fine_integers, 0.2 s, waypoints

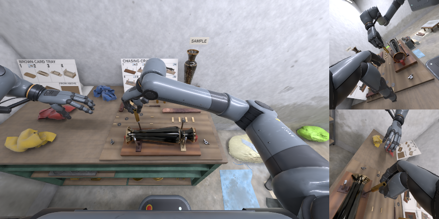R 470 136 229, 1 -1 -100, 26 97 -1, 8, tips 16 33 123, 24 58 124, 6 57 124, -14 43 56. L 456 388 225, 4 -25 -97, -17 95 -26, 96, tips 17 10 123, 29 -103 125, 6 -104 125, -18 -103 121. Base. Head 0 47. Camera 130 0 601, 68 0 -73, 0 -100 0
46996,13588,22874,4033,31021,-148,771,1631,3310,12280,2450,5806,12435,560,5654,12398,-1359,4317,5620,45635,38775,22460,-2691,30867,-4044,9600,1726,1024,12276,2873,-10280,12457,560,-10350,12461,-1766,-10342,12123,0,0,0,12,8213

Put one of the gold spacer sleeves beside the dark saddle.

46913,13506,22457,4037,31016,-142,0,1912,4966,11721,2351,4718,12036,560,4937,12076,-1351,4326,5623,45634,38765,22463,-2691,30866,-4043,9600,1717,1023,12299,2920,-10283,12491,560,-10367,12460,-1800,-10307,12122,1,0,-1,18,8212
